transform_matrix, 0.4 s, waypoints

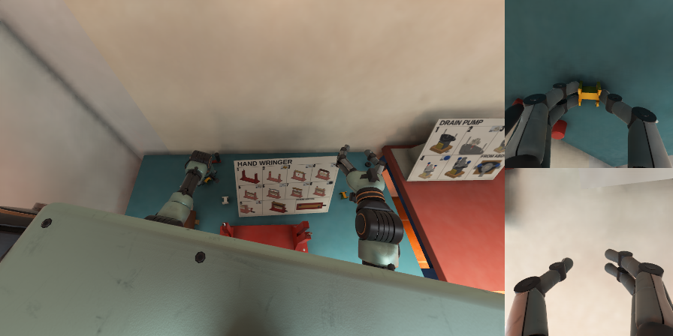R 482 -241 398, 98 2 -19, -3 100 -6, 46, tips 0 -32 146, 12 31 147, -12 31 147. L 466 316 21, 9 15 -98, -87 49 0, 26, tips 0 22 145, 12 -21 146, -12 -21 146. Base. Camera 117 13 859, 48 9 -87, 19 -98 0
right matrix: -0.189 -0.029 0.982 0.482 -0.064 0.998 0.017 -0.241 -0.980 -0.059 -0.190 0.398; gripper: 0.046; thumb: 0.000 -0.032 0.146; index: 0.012 0.031 0.147; middle: -0.012 0.031 0.147
left matrix: -0.478 -0.874 0.089 0.466 -0.860 0.487 0.154 0.316 -0.178 -0.002 -0.984 0.021; gripper: 0.026; thumb: 0.000 0.022 0.145; index: 0.012 -0.021 0.146; middle: -0.012 -0.021 0.146
base: 0.000 0.000 0.000

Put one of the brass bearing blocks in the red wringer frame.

right gripper: 0.047; index: 0.012 0.032 0.147; middle: -0.012 0.032 0.147
left matrix: -0.486 -0.869 0.091 0.466 -0.857 0.494 0.145 0.315 -0.170 -0.007 -0.985 0.044; gripper: 0.010; thumb: 0.000 0.007 0.140; index: 0.012 -0.010 0.143; middle: -0.012 -0.010 0.143
